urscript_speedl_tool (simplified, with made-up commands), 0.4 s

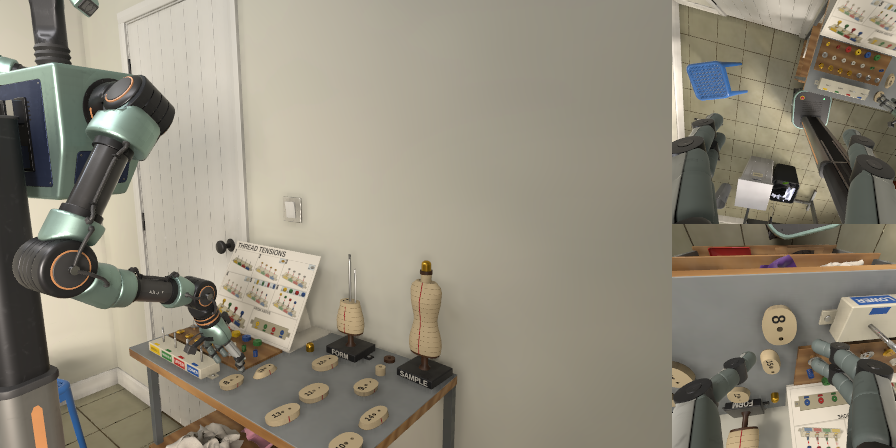R -279 525 1059, 19 90 39, -79 -10 61, 61, tips 0 -40 146, 12 38 146, -12 38 146. L -740 44 1364, 0 100 0, 87 0 -50, 126, tips 0 75 145, 12 -74 147, -12 -74 147. Base. Camera 591, 0 16 99, 100 2 0

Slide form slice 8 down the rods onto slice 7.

right: speedl(in_tool([0.016, -0.004, 0.041, -0.01, -0.01, 0.00]), a=5)
right: rq_move(132)
right: set_thumb([0.000, 0.000, 0.000])
right: set_index([0.000, 0.000, 0.000])
right: set_middle([0.000, 0.000, 0.000])
left: speedl(in_tool([0.000, 0.000, 0.000, 0.00, 0.00, 0.00]), a=5)
left: rq_move(0)
left: set_thumb([0.000, 0.000, 0.000])
left: set_index([0.000, 0.000, 0.000])
left: set_middle([0.000, 0.000, 0.000])
set_base([0.000, 0.000, 0.000])
